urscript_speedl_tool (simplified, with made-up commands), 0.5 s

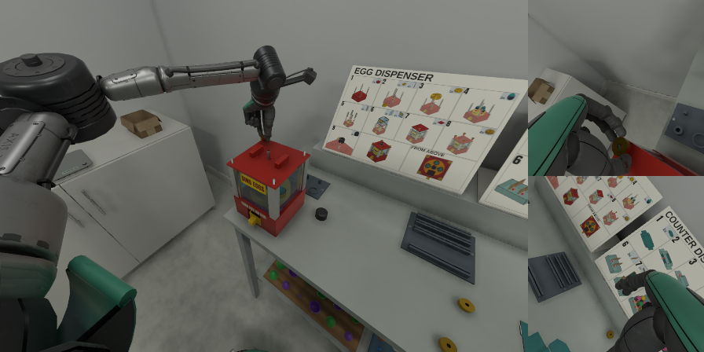R 569 221 97, -1 100 -1, 16 1 99, 96, tips 15 -12 123, 24 106 124, 6 106 126, -10 41 66, -22 39 60. L -11 282 522, 0 100 -3, 30 -2 -95, 22, tips 16 -26 124, 24 -62 125, 7 -65 125, -10 -40 65, -21 -39 59. Base. Head 25 34. Camera 1308, -3 65 76, 100 5 0

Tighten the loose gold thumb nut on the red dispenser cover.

right: speedl(in_tool([0.000, 0.000, 0.000, 0.00, 0.00, 0.00]), a=5)
right: rq_move(1)
right: set_thumb([0.000, 0.000, 0.000])
right: set_index([0.000, 0.000, 0.000])
right: set_middle([0.000, 0.000, 0.000])
right: set_ring([0.000, 0.000, 0.000])
right: set_little([0.000, 0.000, 0.000])
left: speedl(in_tool([0.003, 0.001, 0.001, 0.00, 0.01, 0.80]), a=5)
left: rq_move(245)
left: set_thumb([0.002, -0.030, -0.008])
left: set_index([-0.002, 0.016, -0.004])
left: set_middle([-0.002, 0.017, -0.004])
left: set_ring([0.000, 0.000, -0.010])
left: set_little([0.001, -0.002, -0.008])
set_base([0.000, 0.000, 0.000])
set_head([0.00, 0.00])
